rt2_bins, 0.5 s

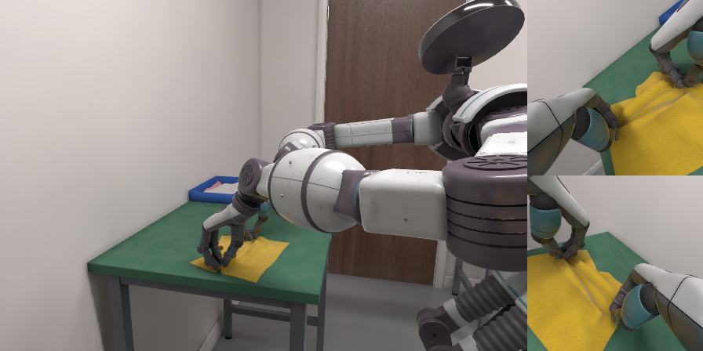R 704 159 20, -1 1 -100, 98 18 -1, 0, tips 18 52 151, 26 64 154, 6 65 151. L 715 349 21, -3 0 -100, -99 17 3, 0, tips 24 -64 147, 30 -81 154, 6 -78 153. Base. Camera 428 1098 413, 24 -95 -21, -97 -25 0

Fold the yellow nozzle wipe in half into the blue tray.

0 129 128 136 126 129 128 255 128 128 128 128 128 128 128 128 128 128 128 136 128 125 127 255 128 128 128 128 128 128 128 128 128 128 128 128
